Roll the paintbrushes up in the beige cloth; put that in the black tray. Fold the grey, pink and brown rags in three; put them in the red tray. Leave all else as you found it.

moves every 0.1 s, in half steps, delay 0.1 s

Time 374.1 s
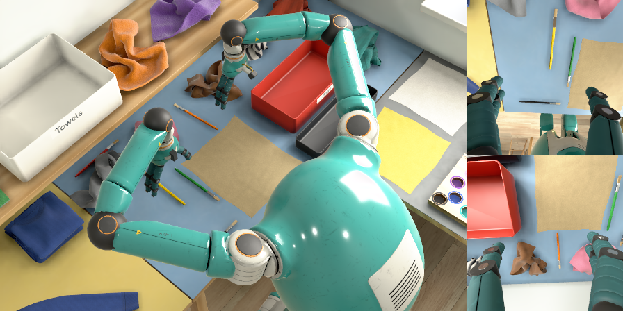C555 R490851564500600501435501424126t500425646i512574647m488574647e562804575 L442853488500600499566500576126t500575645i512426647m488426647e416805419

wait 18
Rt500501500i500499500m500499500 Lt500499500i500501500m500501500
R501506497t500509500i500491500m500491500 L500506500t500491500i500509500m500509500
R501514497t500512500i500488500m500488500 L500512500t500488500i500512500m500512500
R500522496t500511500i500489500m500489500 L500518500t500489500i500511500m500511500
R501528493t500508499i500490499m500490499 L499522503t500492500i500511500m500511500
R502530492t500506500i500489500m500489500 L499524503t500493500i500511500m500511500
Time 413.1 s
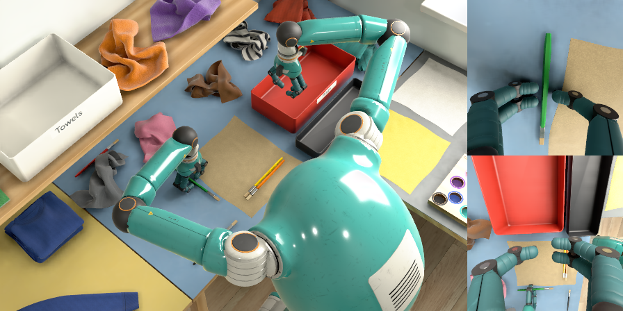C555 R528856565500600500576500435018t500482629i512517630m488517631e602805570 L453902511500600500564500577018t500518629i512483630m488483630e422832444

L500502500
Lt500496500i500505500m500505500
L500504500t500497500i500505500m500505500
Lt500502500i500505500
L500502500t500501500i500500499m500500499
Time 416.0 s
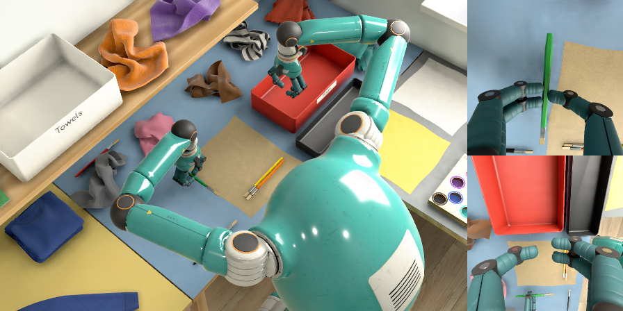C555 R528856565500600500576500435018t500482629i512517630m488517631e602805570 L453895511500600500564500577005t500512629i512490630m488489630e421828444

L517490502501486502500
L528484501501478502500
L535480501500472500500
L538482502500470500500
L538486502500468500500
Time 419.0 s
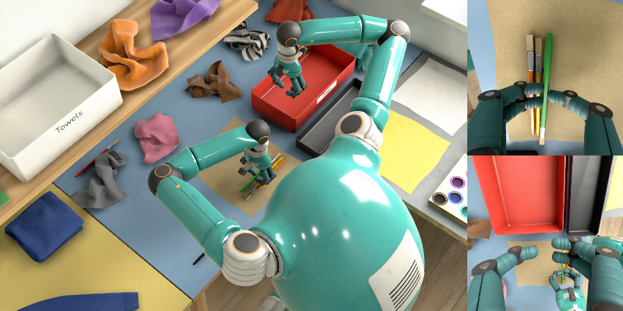C555 R528856565500600500576500435018t500482629i512517630m488517631e602805570 L504899511499600500425500566005t500512629i512490630m488489630e443835470

L502506499
hold
hold
Lt500499500i500501500m500501500
Lt500499500i500501500m500501500
Lt500502500i500498500m500498500
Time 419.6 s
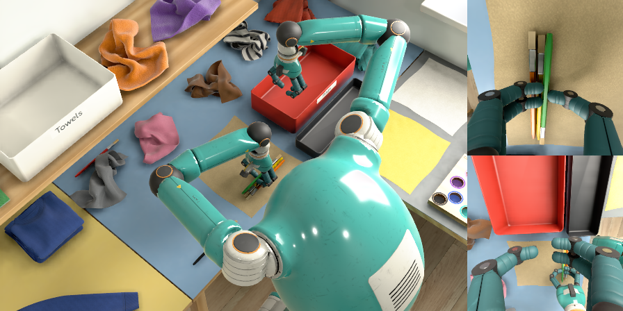C555 R528856565500600500576500435018t500482629i512517630m488517631e602805570 L505900511499600500425499566006t500512629i512489630m488489630e443836470

Lt500503500i500497500m500497500
Lt500504500i500496500m500496500
Lt500504500i500496500m500496500
Li500496500m500497500
Lm500498500
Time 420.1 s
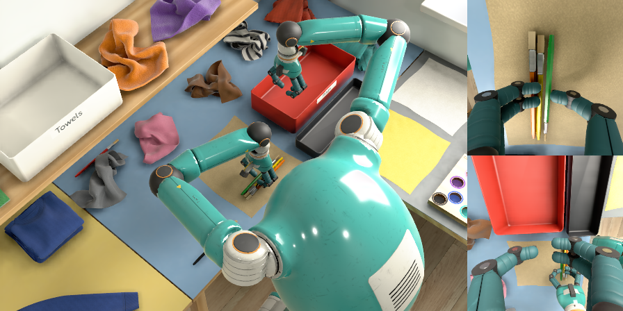C555 R528856565500600500576500435018t500482629i512517630m488517631e602805570 L505900511499600500425499566015t500517630i512485631m488485631e443836470

hold
Lm500499500
hold
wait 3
L499482498
L496464497500502500500
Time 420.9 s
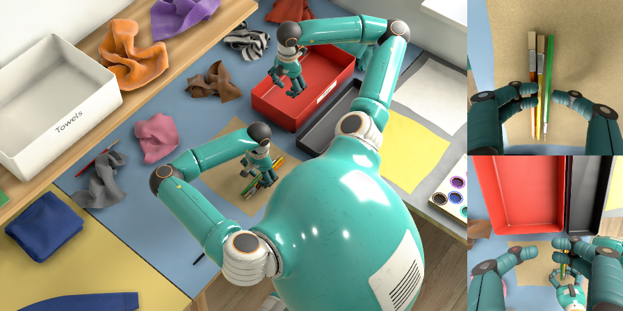C555 R528856565500600500576500435018t500482629i512517630m488517631e602805570 L505898511499600500425500566018t500518629i512483631m488483631e443835470

L485454494500508500500
L474454489499518498500
L456464483499526498500
L447476479500532500500
L445484475500536500500
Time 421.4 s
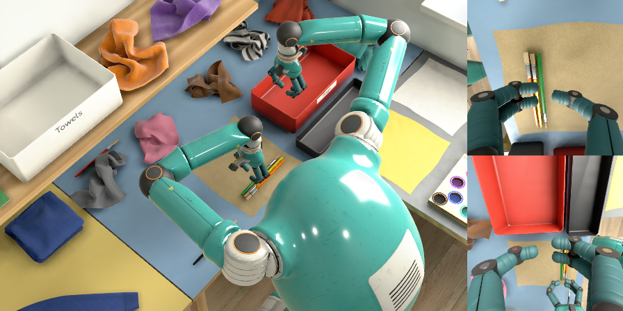C555 R528856565500600500576500435018t500482629i512517630m488517631e602805570 L496888507500600500438500579018t500518629i512483631m488483631e435829464

L446486477500536500500
L453492480500536500500
L458496482500536500500
L461498483498536501500
L464500483498536501500
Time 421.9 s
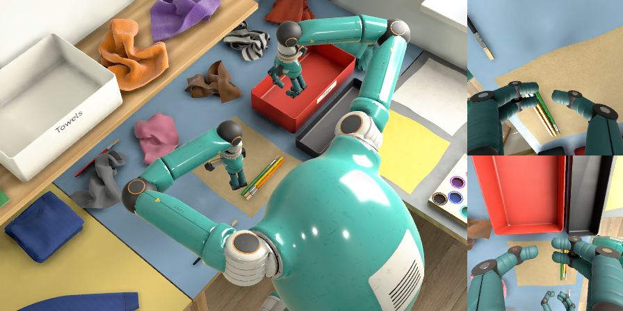C555 R528856565500600500576500435018t500482629i512517630m488517631e602805570 L483886502500600500468500595018t500518629i512483631m488483631e427827453

L464500483500536500500
L464500483500536500500
L465500482501536502500
L465500482501536502500
L464500483500536500500e484490466
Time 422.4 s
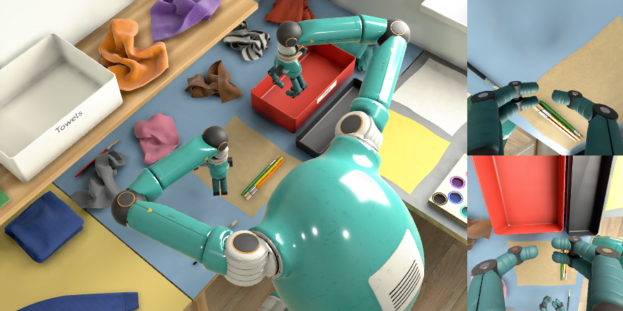C555 R528856565500600500576500435018t500482629i512517630m488517631e602805570 L474886497500600500502500600018t500518629i512483631m488483631e421827444

L464500483498536501500
L465500485500536500500
L465500482500536500500
L465500482500536500500
L464500483498536501500
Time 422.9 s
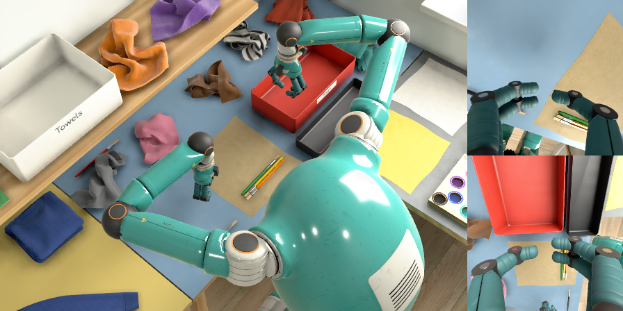C555 R528856565500600500576500435018t500482629i512517630m488517631e602806570 L464886492501600500535500594018t500518629i512483631m488483631e417825434

L464500483498536501500
L464500483501536502500
L465500482501536502500
L465500482500536500500
L464500483500536500500
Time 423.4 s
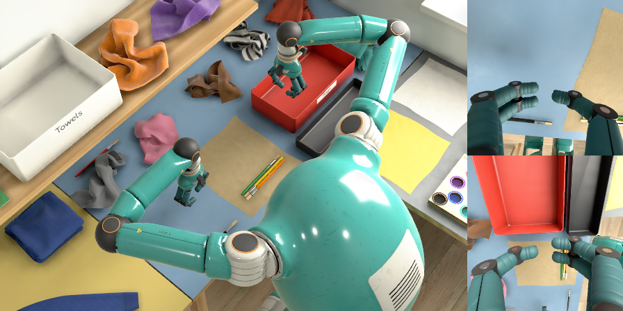C555 R528856565500600500576500435018t500482629i512517630m488517631e602806570 L455886488500600500564500577018t500518629i512483631m488483631e415824425

L464502483500536500500
L465500485500536500500
L466500484500534500500
L473500488501528502500e497488474
L479500491501520502500
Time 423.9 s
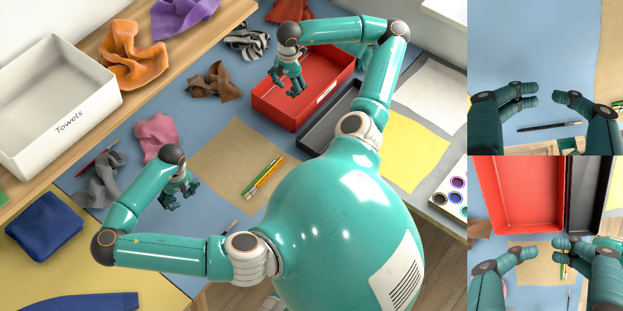C555 R528856565500600500576500435018t500482629i512517630m488517631e602805570 L446886484501600500585499553018t500518629i512483631m488483631e414823416

L488500495498510501500
hold
L500500500500500500500
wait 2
L499500498 B500500499
L499500494 B500500497
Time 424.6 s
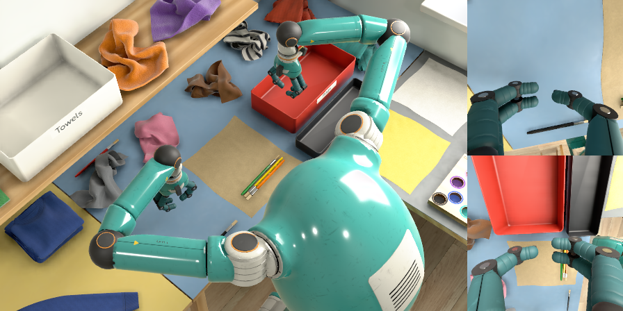C555 R529856565500600500576500435018t500482629i512517630m488517631e602805570 L444886483500600500587500549018t500518629i512483631m488483631e414822415

L498500492500498500500 B501500495
L496500489500496500500 B501500492
L494500485500496500500 B501500490
L496500480500496500500 B501500488
L495500478500494500500 B501500487
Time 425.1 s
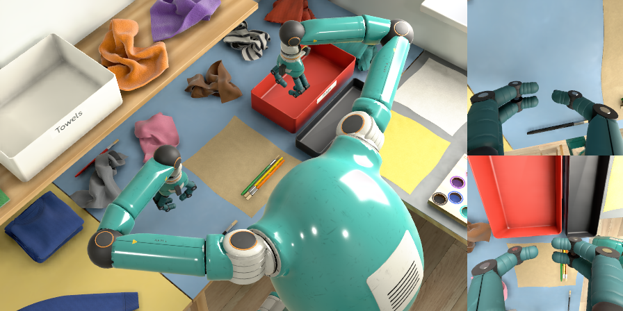C555 R532856566500600500574500433018t500482629i512517630m488517631e606805568 L444886483500600500587500549018t500518629i512483631m488483631e412821416

L492500477500494500500 B501500485
L492500473500494500500 B501500483
L491500471500492500500 B502500481
L492500468500492500500 B502500480
L489500467500492500500 B502500479
